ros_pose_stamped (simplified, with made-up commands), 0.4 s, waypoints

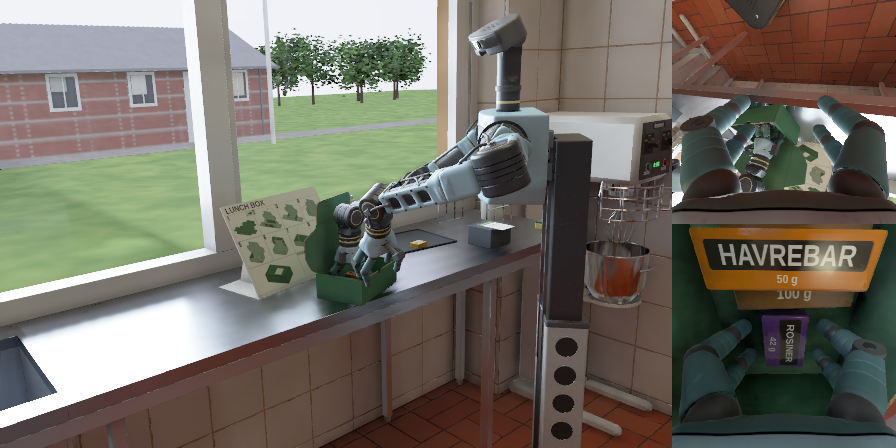R 492 11 948, 0 0 -100, -95 32 -1, 66, tips 19 -41 131, 19 41 131, -19 41 131, -19 -41 131. L 369 270 1091, 8 -47 -88, 73 63 -27, 70, tips 19 43 131, 19 -43 131, -19 -43 131, -19 43 131. Base. Camera 162 1661 1553, 21 -95 -24, -98 -21 -4
right_pose: {position: {x: 0.4916, y: 0.0113, z: 0.9484}, orientation: {x: -0.584, y: 0.812, z: -0.003, w: 0.001}}
right_gripper: {position: 0.0665}
right_thumb: {thumb_x: 0.0186, thumb_y: -0.0413, thumb_z: 0.1309}
right_index: {index_x: 0.0186, index_y: 0.0414, index_z: 0.1312}
right_middle: {middle_x: -0.0186, middle_y: 0.0411, middle_z: 0.1313}
right_ring: {ring_x: -0.0186, ring_y: -0.0412, ring_z: 0.1311}
left_pose: {position: {x: 0.3690, y: 0.2697, z: 1.0913}, orientation: {x: 0.379, y: 0.892, z: -0.206, w: 0.134}}
left_gripper: {position: 0.0696}
left_thumb: {thumb_x: 0.0187, thumb_y: 0.0428, thumb_z: 0.1309}
left_index: {index_x: 0.0186, index_y: -0.0429, index_z: 0.1311}
left_middle: {middle_x: -0.0186, middle_y: -0.0426, middle_z: 0.1311}
left_ring: {ring_x: -0.0186, ring_y: 0.0426, ring_z: 0.1311}
base: {forward: 0.0000, left: 0.0000, turn_left: 0.000}

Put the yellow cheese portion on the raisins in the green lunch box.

right_pose: {position: {x: 0.4909, y: 0.0097, z: 0.9993}, orientation: {x: -0.584, y: 0.812, z: -0.003, w: 0.001}}
right_gripper: {position: 0.0670}
right_thumb: {thumb_x: 0.0186, thumb_y: -0.0416, thumb_z: 0.1309}
right_index: {index_x: 0.0186, index_y: 0.0417, index_z: 0.1311}
right_middle: {middle_x: -0.0186, middle_y: 0.0416, middle_z: 0.1313}
right_ring: {ring_x: -0.0186, ring_y: -0.0416, ring_z: 0.1312}
left_pose: {position: {x: 0.3691, y: 0.2701, z: 1.0912}, orientation: {x: 0.381, y: 0.891, z: -0.205, w: 0.134}}
left_gripper: {position: 0.0699}
left_thumb: {thumb_x: 0.0187, thumb_y: 0.0425, thumb_z: 0.1311}
left_index: {index_x: 0.0186, index_y: -0.0433, index_z: 0.1311}
left_middle: {middle_x: -0.0186, middle_y: -0.0428, middle_z: 0.1307}
left_ring: {ring_x: -0.0186, ring_y: 0.0429, ring_z: 0.1306}
base: {forward: 0.0003, left: -0.0002, turn_left: 0.000}
